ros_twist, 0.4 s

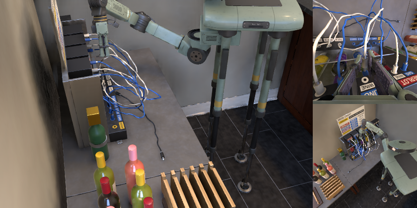R 687 254 1123, -8 30 -95, -36 88 31, 14. Base. Camera 268 1637 1924, 10 -78 -62, -99 -10 -3

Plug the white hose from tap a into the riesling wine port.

twist: {linear: {x: 0.041, y: 0.016, z: -0.002}, angular: {x: 0.00, y: 0.01, z: 0.00}}
gripper: {position: 0.000}
cmd_vel: {linear: {x: 0.000, y: 0.000}, angular: {z: 0.000}}
